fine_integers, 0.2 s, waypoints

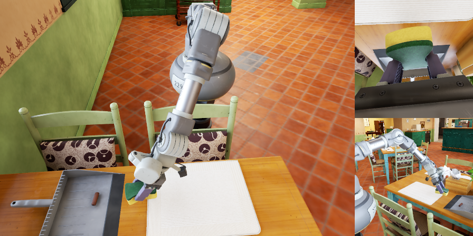R 650 230 75, 45 -29 -85, 56 83 0, 47. Camera 844 577 726, -55 -49 -67, -66 75 -2
65038,23004,7504,7549,24808,-2135,4722

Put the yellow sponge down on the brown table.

59750,28553,7553,5093,25265,-1492,4542
